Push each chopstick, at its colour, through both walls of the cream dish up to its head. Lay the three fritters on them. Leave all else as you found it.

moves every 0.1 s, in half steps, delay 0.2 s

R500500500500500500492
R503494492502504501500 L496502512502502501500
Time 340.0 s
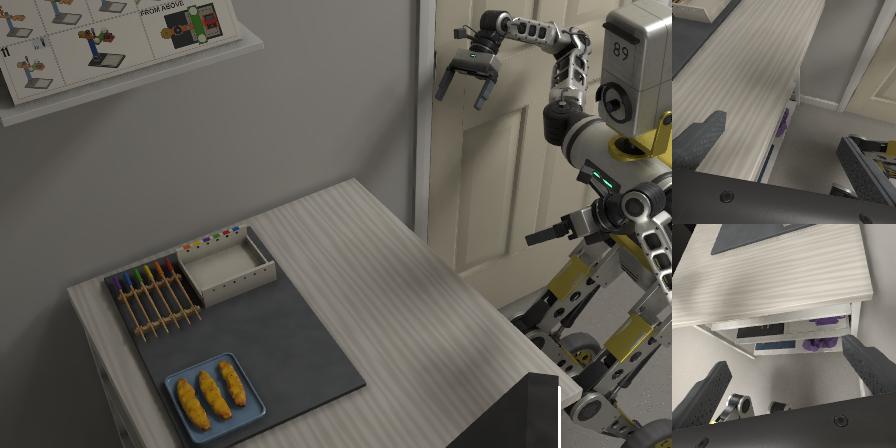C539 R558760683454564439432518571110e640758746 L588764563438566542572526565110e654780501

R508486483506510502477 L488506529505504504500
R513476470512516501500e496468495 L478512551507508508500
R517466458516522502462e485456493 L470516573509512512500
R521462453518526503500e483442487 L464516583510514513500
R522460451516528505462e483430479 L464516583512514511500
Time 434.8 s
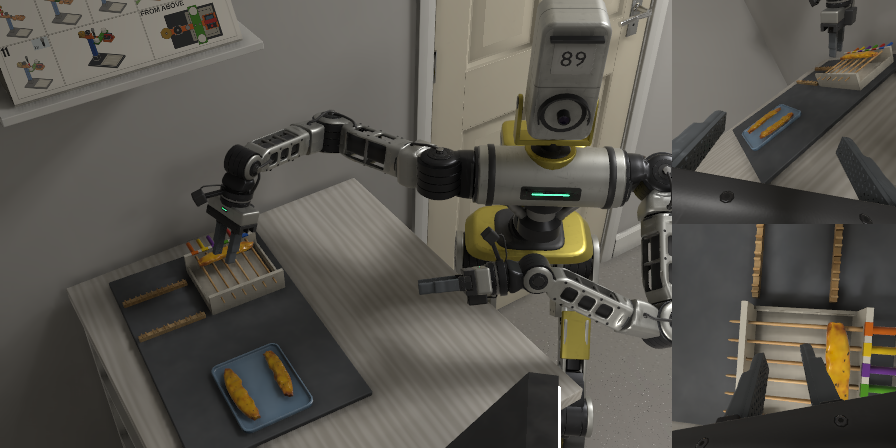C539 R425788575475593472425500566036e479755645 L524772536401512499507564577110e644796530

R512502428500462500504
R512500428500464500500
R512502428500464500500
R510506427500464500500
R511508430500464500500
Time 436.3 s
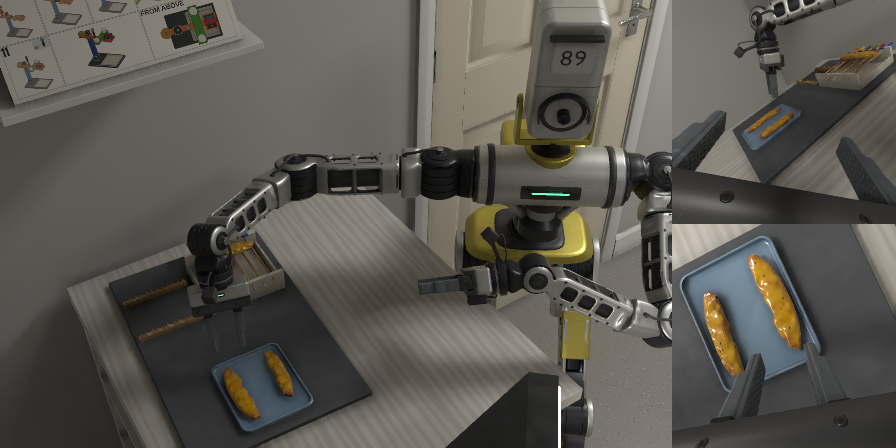C539 R434794516513593465406500466040e465752593 L524772536401512499507564577110e644796530

R504502475500488500500
R502500491500494500500
R500500500
hold
hold
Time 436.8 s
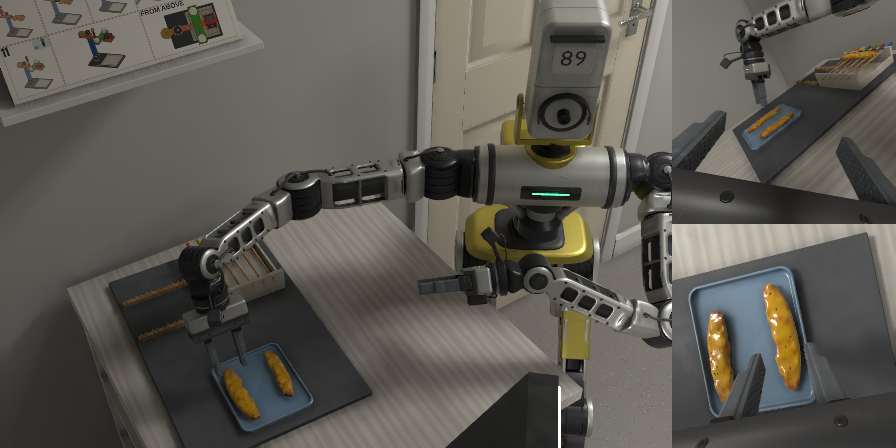C539 R435795508518593467413500451040e467752584 L524772536401512499507564577110e644796530

R501508496
R503520492
R505532486
R509542482500498500500
R512538484
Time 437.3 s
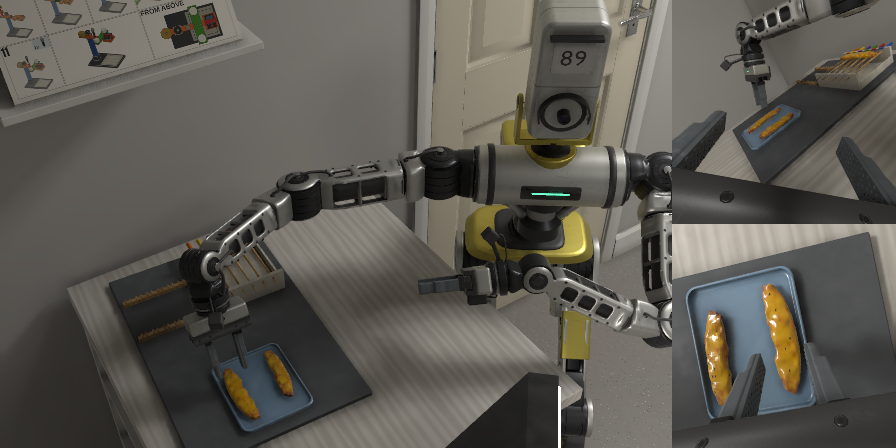C539 R436798506518593467412500452040e467753583 L524772536401512499507564577110e644796530

R514528488
R512514497
R515504504
R512504507
R510508507
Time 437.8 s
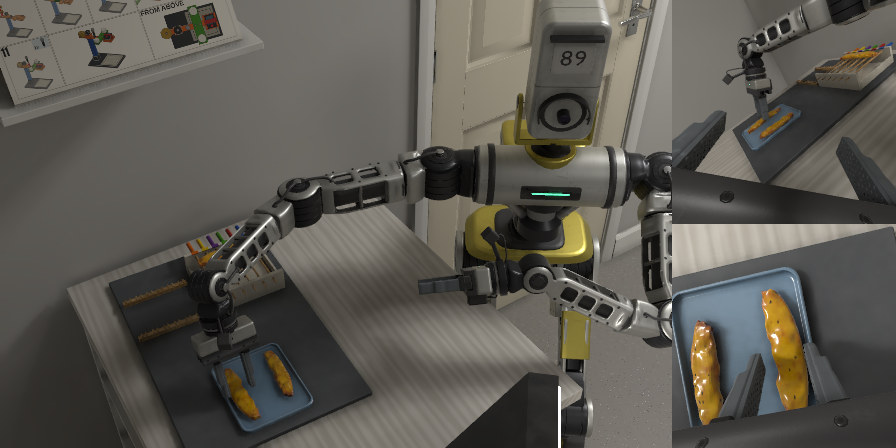C539 R439805504518593467413500451040e467754583 L524772536401512499507564577110e644796530

R505512504
R502512501
R502510501
hold
hold
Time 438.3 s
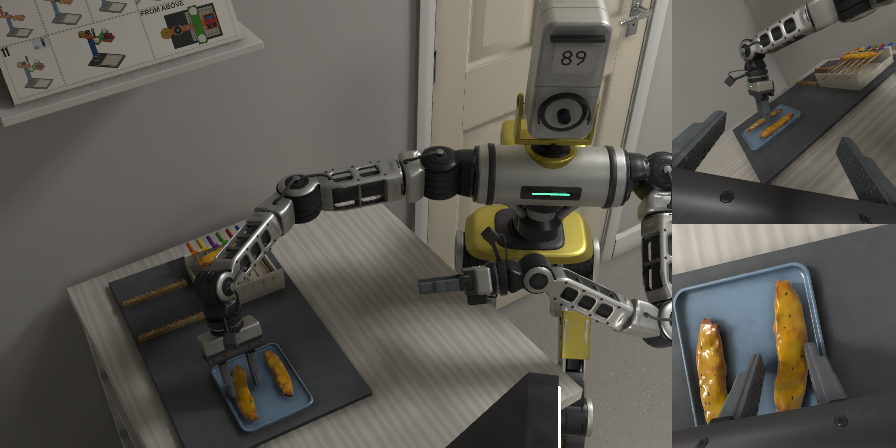C539 R441807505518593467413499451040e466755586 L524772536401511499507564577110e644796530

R502508501503500500497
R502508501503500500496
hold
R502508501501500498497
hold
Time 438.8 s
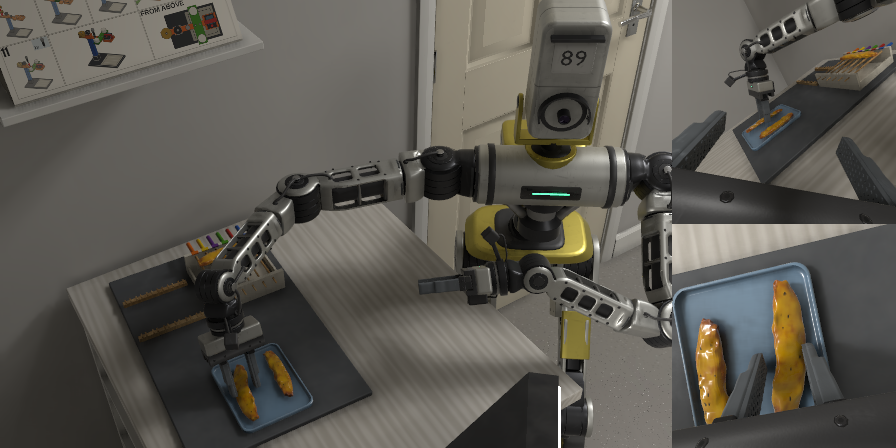C539 R441807505517593467413499451037e466755586 L524772536401511499507564577110e644796530

R502508501503498500497
hold
R502506501503500500497
hold
R499508502501500498497
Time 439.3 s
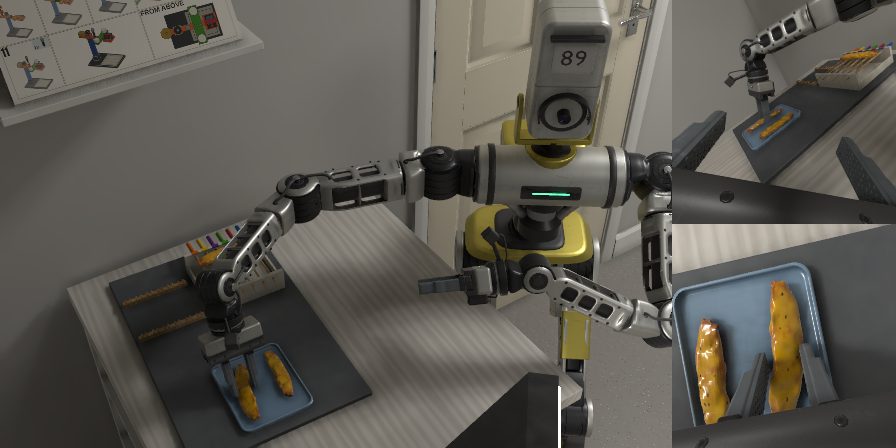C539 R441807504517593467413499451029e466755586 L524772536401511499507564577110e644796530

hold
hold
R502506501
R502496501
R500482503
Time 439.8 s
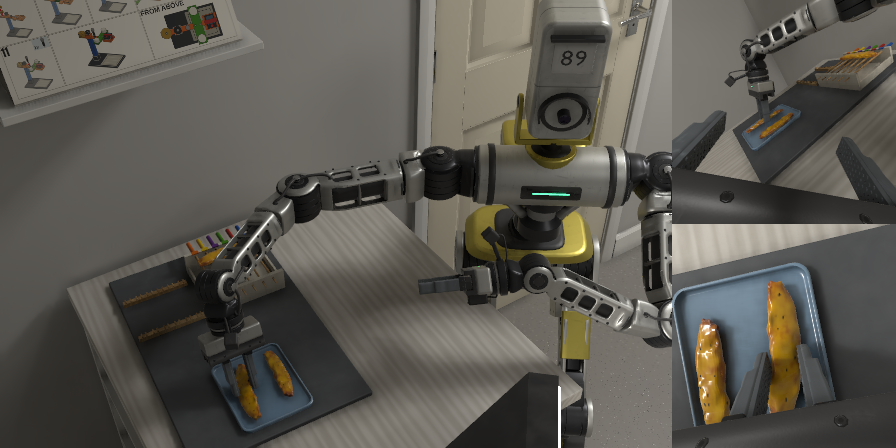C539 R441807504518593466413499451027e466755586 L524772536401511499507564577110e644796530

R497464510501506498500
R495452524501514498500
R493454540500524500497
R492460554500532500496
R488468562500534500509
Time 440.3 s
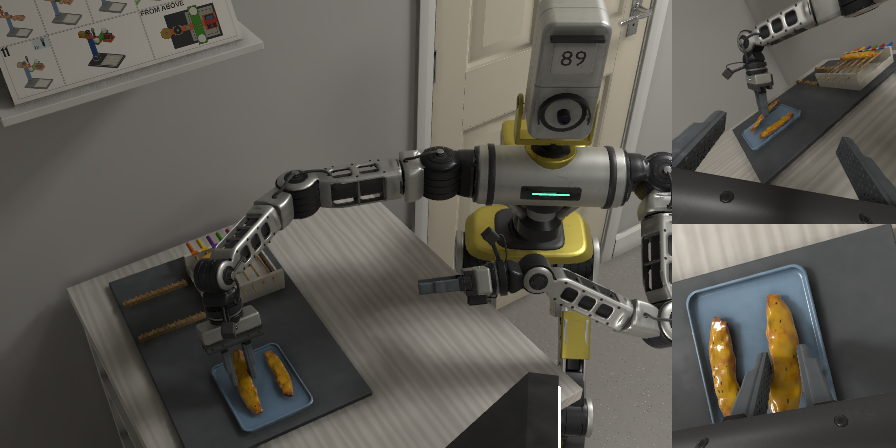C539 R440799508516593466409500458027e465753592 L524772536401511499507564577110e644796530

R488476562500534500500
R490484560500536500500
R488492562500536500500e506508565
R490498563501534498500e508512562 Le498506499
R488498562501534498500e510508560
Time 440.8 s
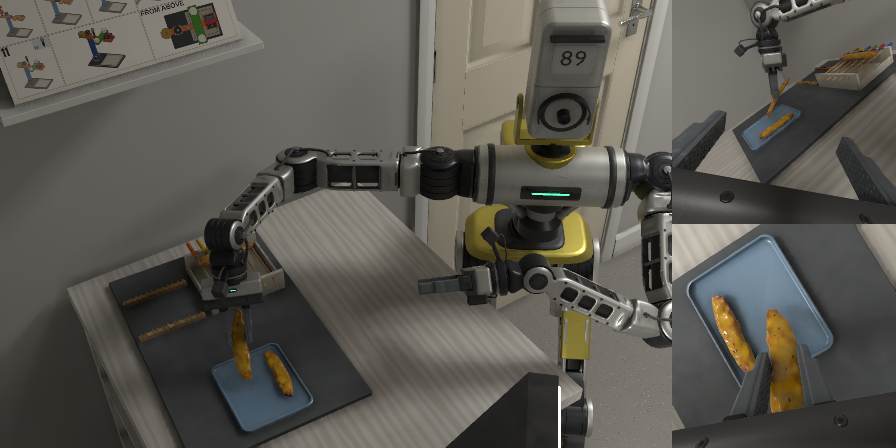C539 R437792525503593463400499490026e465752612 L524772536401512499507564577110e644796530

R488498562500536500500e514504558
R489500564500536500500e516506558 Le503494500
R489498564500536500500e517506551
R488500562500534500500
R488500562500534500500
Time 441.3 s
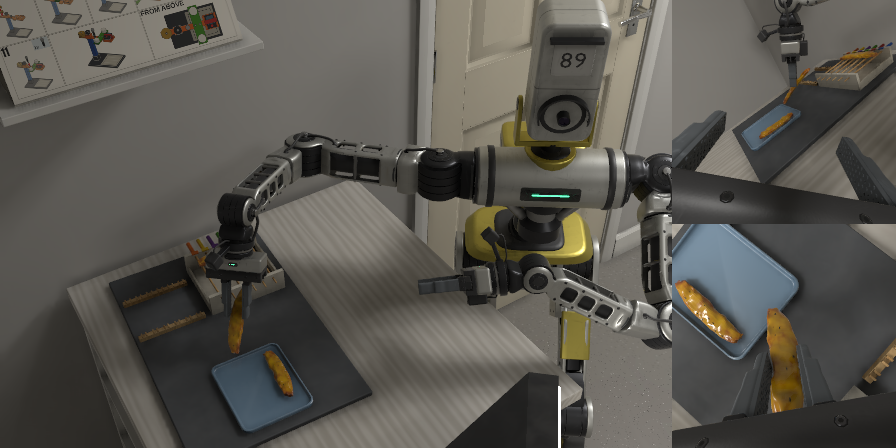C539 R434791542491593464403500524026e470754628 L524772536401511499507564577110e644795530

R489500564500536500500
R489502564501536498500
R490502563501534498500e524504541
R489502564500534500500e525508539
R489502564500536500500
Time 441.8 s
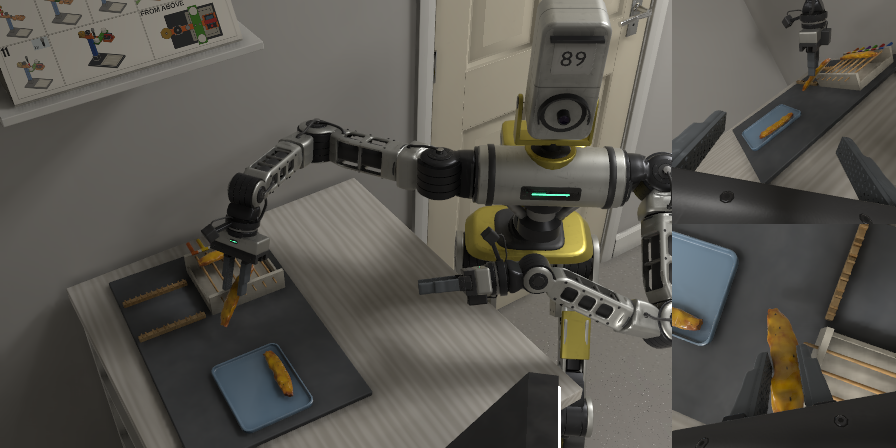C539 R431792560479593469417500555026e476755641 L524772536401512499507564577110e644795530

R490502566502536501500
R490502566502536501500
R491504561500534500509
R492508557500530500500e523508525
R493518542501522498500
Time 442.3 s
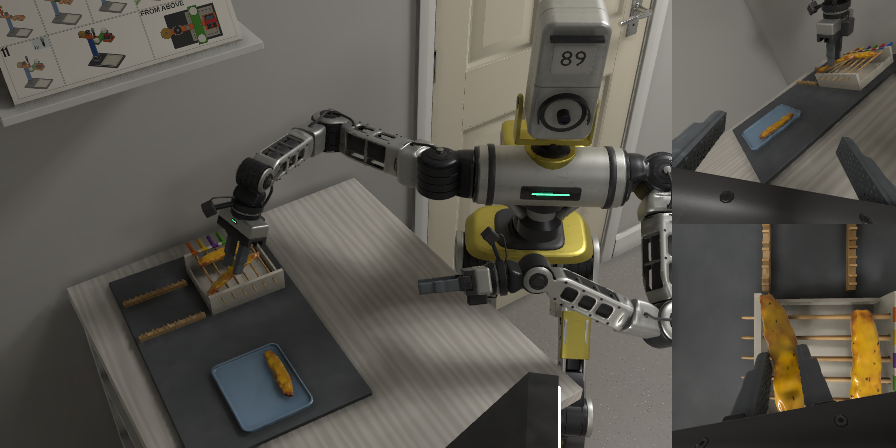C539 R428792578469593478440500580026e484754651 L524772536401511499507564577110e644795530

R495528524501512498500
R498526509500506500500
R500516503
R500510500
R500508500
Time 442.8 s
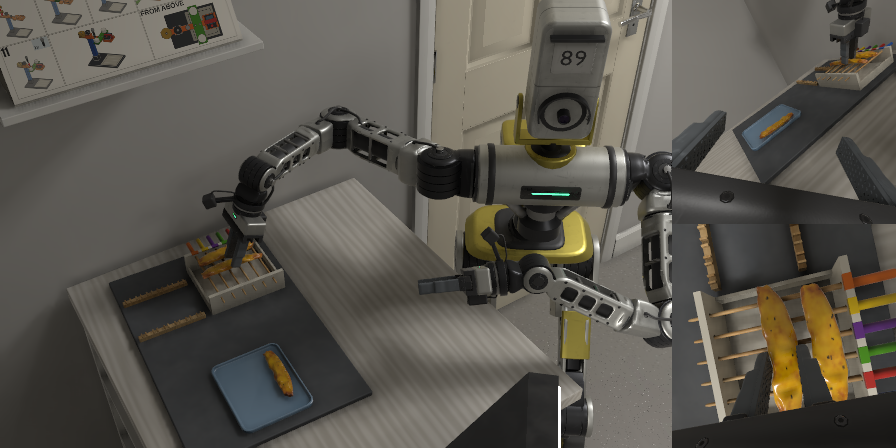C539 R427797586467593482453500588026e487756654 L524772536401512499507564577110e644795530

hold
hold
R500504500501500498490
R500502500
R500502500501498498490
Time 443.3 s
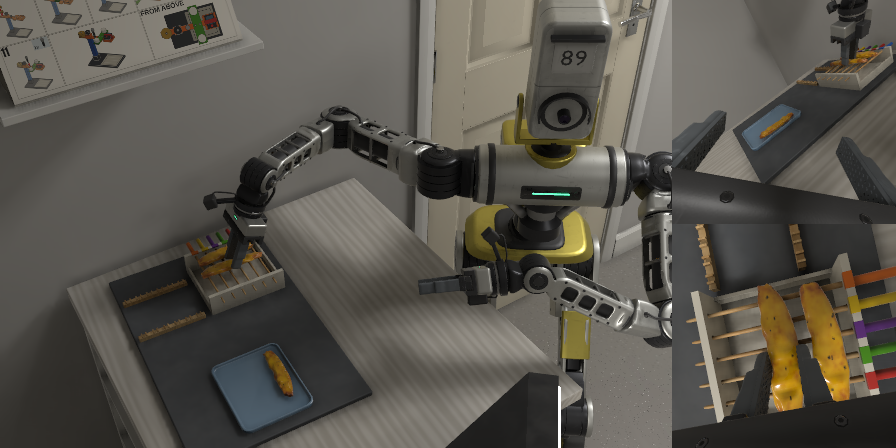C539 R427797586466593482453500588021e487756654 L524772536401511499507564577110e644795530

R500502500500498500509
R500502500
hold
hold
R501496498
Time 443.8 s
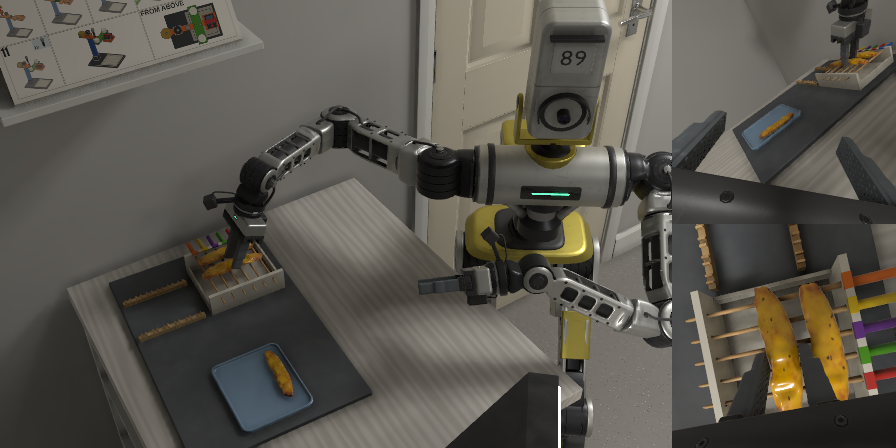C539 R427797586466593482452499588030e487756654 L524772536401512499507564577110e644795530

R502484497
R503472492500496500504
R509470479500486500500
R515478461501474498500
R519488449501468498500e482504481
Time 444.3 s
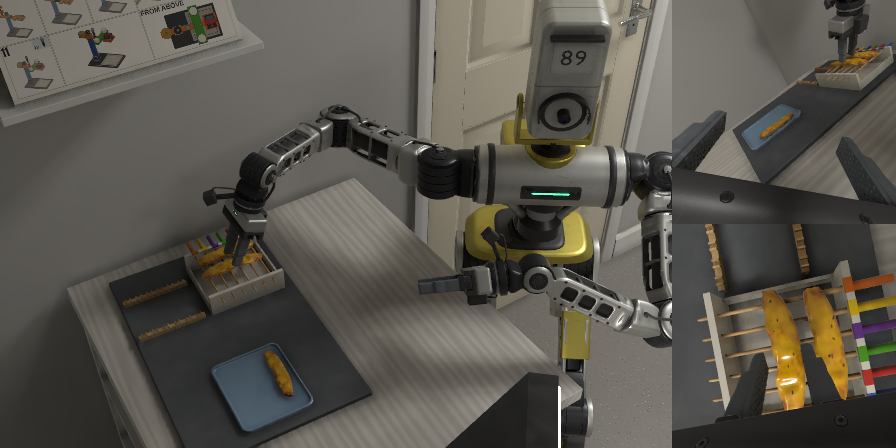C539 R428792584467593481448500586034e486755653 L524772536401512499507564577110e644795530

R521496443500464500500e480508477
R522500441500462500500
R525500441500462500500
R524502443500464500500
R524502443498464499500
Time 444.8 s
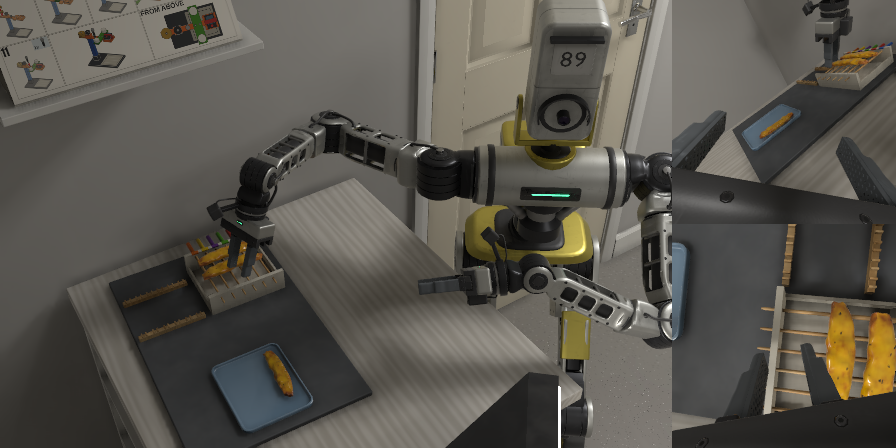C539 R434791568476593472423499563034e480755646 L524772536401512499507564577110e644796530

R524500443498462499500
R524500443500462500500e478506463
R524500443500462500500
R524500443500462500500
R525502444500464500500
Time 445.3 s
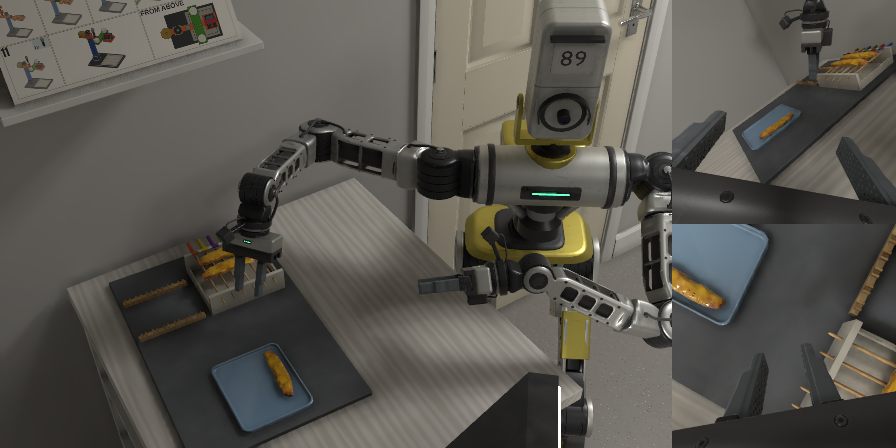C539 R441791552488593465405500532034e474755637 L524772536401511499507564577110e644795530

R524500443500464500500
R525502444500462500500
R524506445500462500500
R524508445500464500500
R524510445498464499500
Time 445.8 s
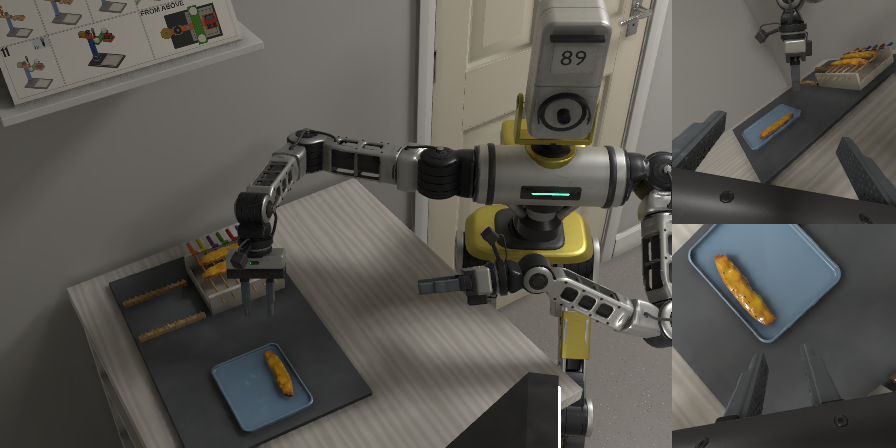C539 R447792537501593463400500496034e468753624 L524772536401512499507564577110e644795530

R524512445498462499500
R523510447500464500500
R518508456500472500500
R513506470500480500500
R507504485499490502500
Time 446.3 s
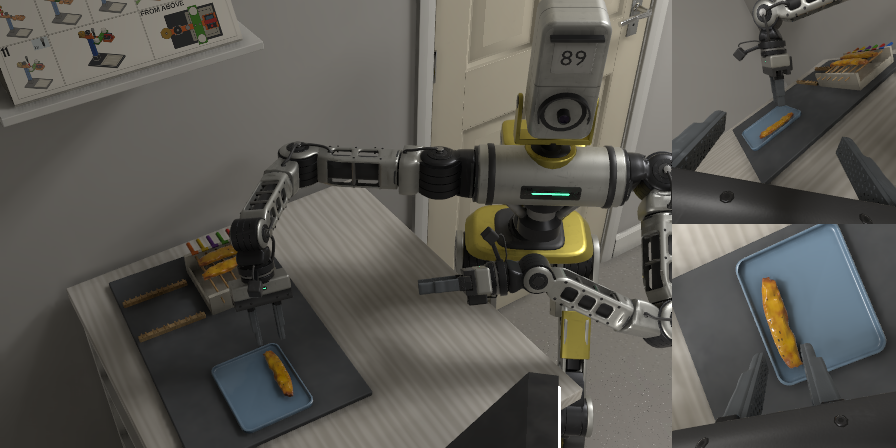C539 R454794522514593466407500464034e465752610 L524772536401512499507564577110e644795530

hold
R500500500500500500500
hold
R500498500
R500500500
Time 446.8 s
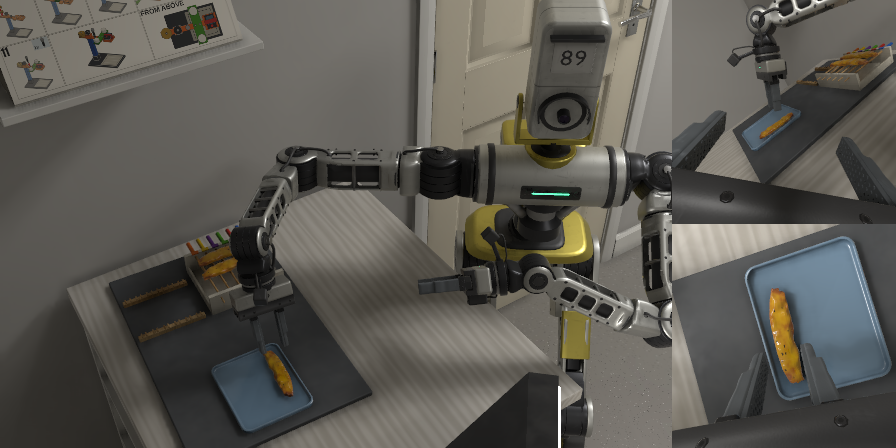C539 R454795520515593466409500459034e465752608 L524772536401512499507564577110e644795530

R502512497
R504524491
R508536483500502500500
R507542480
R503534482
R498524486
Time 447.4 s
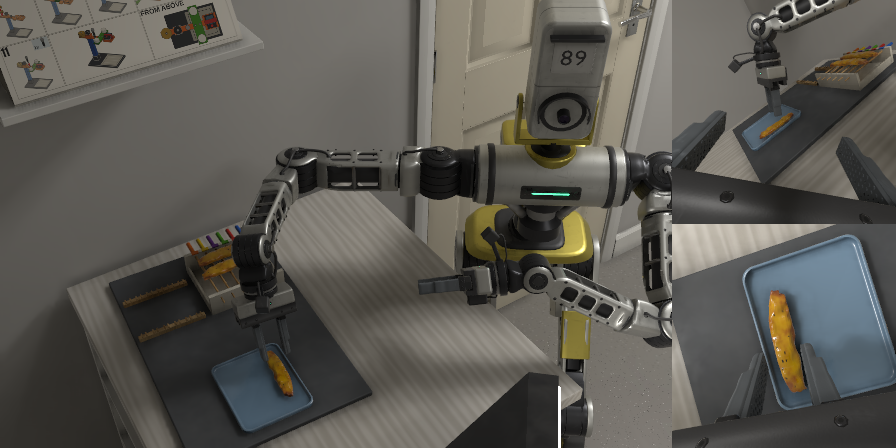C539 R456801518515593466408500460034e465752606 L524772536401512499507564577110e644795530

R496516489
R494512495
R494510498
R498510499
hold
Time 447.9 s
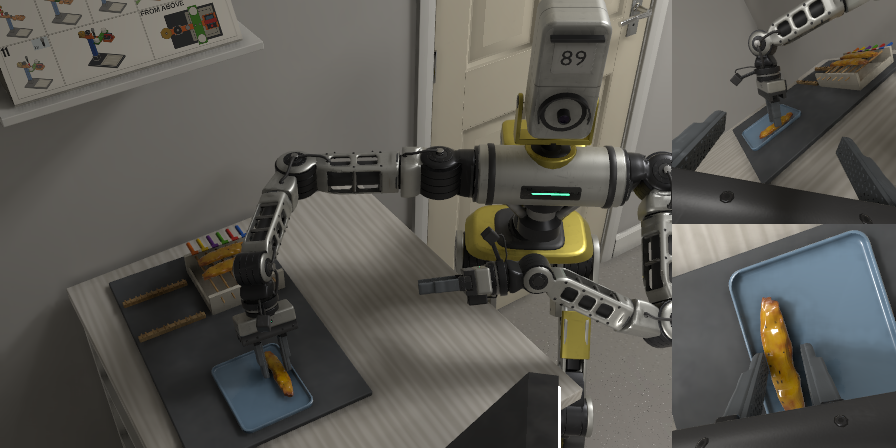C539 R455807515515593466408500460034e465753603 L524772536401512499507564577110e644795530

R500502500
R500500500500500500497
R500500500500500500496
hold
R500500500500500500497
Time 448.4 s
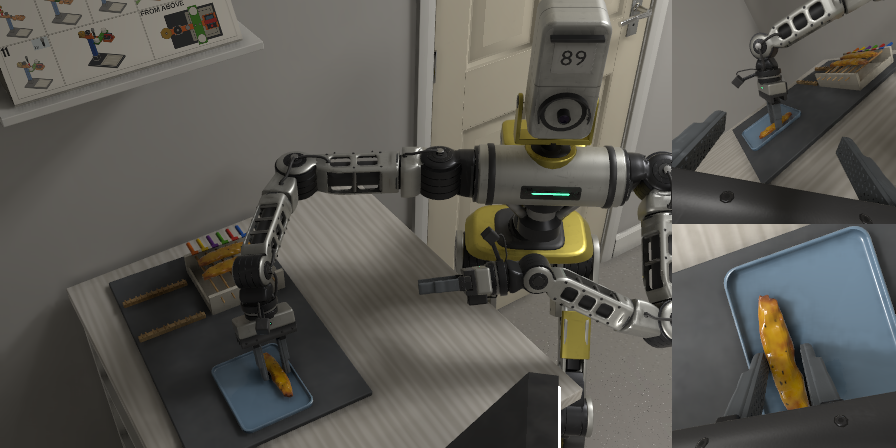C539 R455808515515593466408500460030e465753603 L524772536401512499507564577110e644795530

hold
R500500500500500500497
hold
hold
R500498500
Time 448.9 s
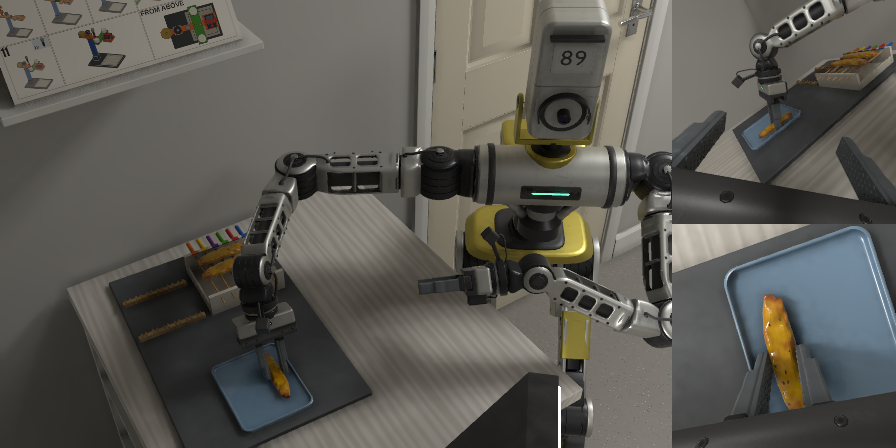C539 R455808515515593466408500460025e465753603 L524772536401512499507564577110e644795530

R500484500
R499468502500502500500
R495456514500510500500
R491452526500518500500
R485456536500526500500
R483462545500534500500e504506551
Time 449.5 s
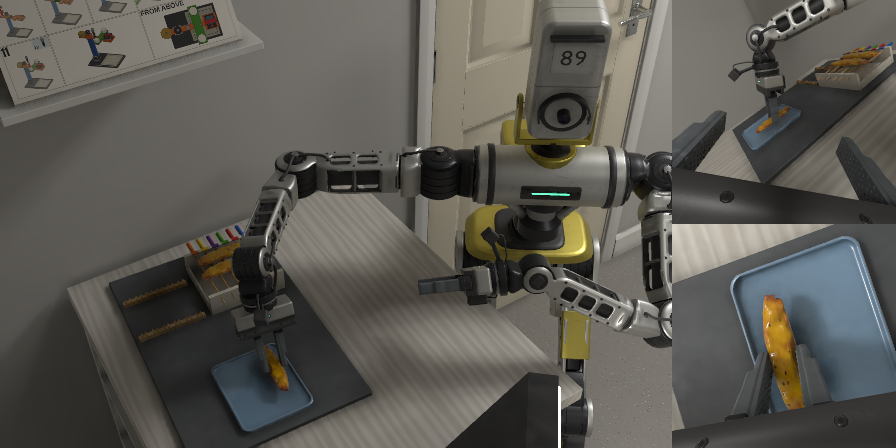C539 R454800516513593465406500465025e465752606 L524772536401512499507564577110e644795530

R481472551500536500500e506508552
R480478553500536500500e508506552
R480488550500536500500e511504548
R480496550500536500500e512508547 Le502502501
R480498553500536500500
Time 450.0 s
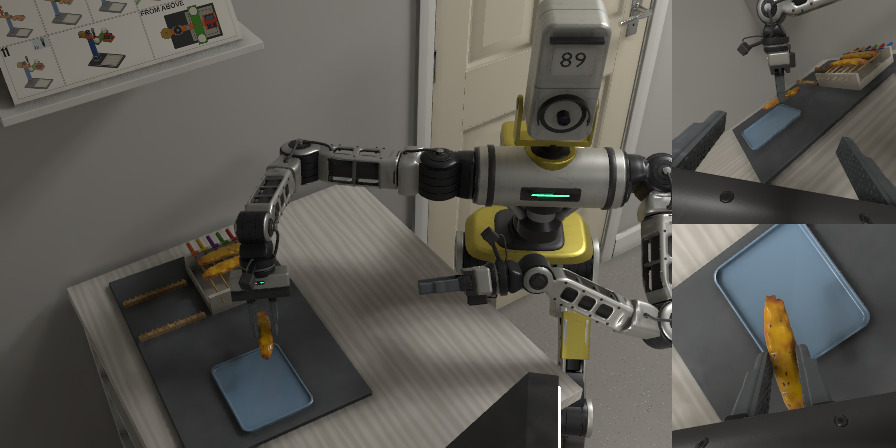C539 R449792530501593463400500497025e467754620 L524772536401512499507564577110e644796530

R480500553500536500500
R480500553500536500500
R480498553500536500500
R480500553501536498500
R481500551501534498500e517506533
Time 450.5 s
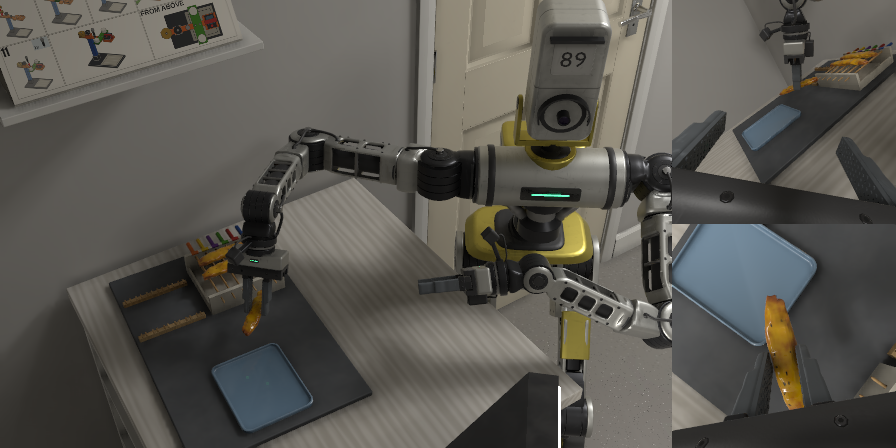C539 R443791544488593464405500531025e471754633 L524772536401512499507564577110e644796530

R480500553500534500500e517508531
R482502554502536501500e519502535
R482504554502536501500e518502529
R482502554500536500500
R482502554500536500500
